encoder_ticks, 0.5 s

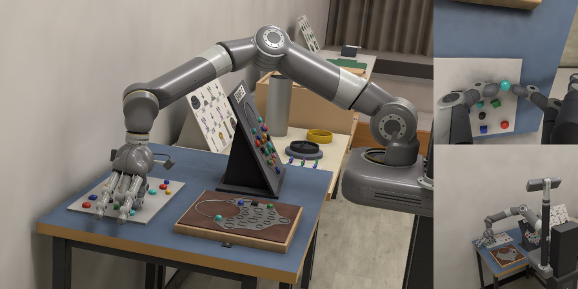R joints 2 62 50 73 -61 71 -61, 672 324 858, 0 14 -99, 1 99 14, 24, tips 0 -25 158, 30 125 157, 0 22 160, -30 124 157. Torso joints 722. Camera 74 1777 1525, 24 -93 -29, -96 -28 8
2072,2754,2616,2873,1349,2854,1353,24,0,-25,158,30,125,157,0,22,160,-30,124,157,722

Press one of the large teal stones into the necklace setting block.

2071,2757,2615,2873,1348,2850,1354,0,0,-19,158,30,125,157,0,13,160,-30,124,157,722
